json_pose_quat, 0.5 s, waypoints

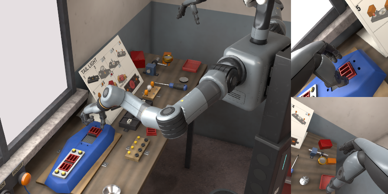R 561 -232 360, 0 0 -100, 100 0 0, 96, tips 17 -13 122, 29 106 123, 6 107 125, -18 107 121. L 523 480 97, 1 2 -100, -95 -31 -2, 55, tips 16 -11 124, 27 -83 125, 6 -82 124, -13 -41 60. Base. Camera -567 1363 1181, 55 -62 -56, -74 -67 1
{"right": {"position": [0.561, -0.232, 0.360], "rotation": [0.000, -0.707, -0.707, 0.000], "gripper": 0.096, "thumb": [0.017, -0.013, 0.122], "index": [0.029, 0.106, 0.123], "middle": [0.006, 0.107, 0.125], "ring": [-0.018, 0.107, 0.121]}, "left": {"position": [0.523, 0.480, 0.097], "rotation": [0.011, -0.810, 0.587, -0.001], "gripper": 0.055, "thumb": [0.016, -0.011, 0.124], "index": [0.027, -0.083, 0.125], "middle": [0.006, -0.082, 0.124], "ring": [-0.013, -0.041, 0.060]}, "base": [0.000, 0.000, 0.000]}

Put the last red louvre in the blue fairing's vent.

{"right": {"position": [0.561, -0.231, 0.360]}, "left": {"position": [0.516, 0.436, 0.140], "rotation": [0.007, -0.639, 0.769, -0.002], "gripper": 0.058, "thumb": [0.016, -0.010, 0.124], "index": [0.027, -0.083, 0.124], "middle": [0.006, -0.083, 0.124], "ring": [-0.013, -0.040, 0.066]}}
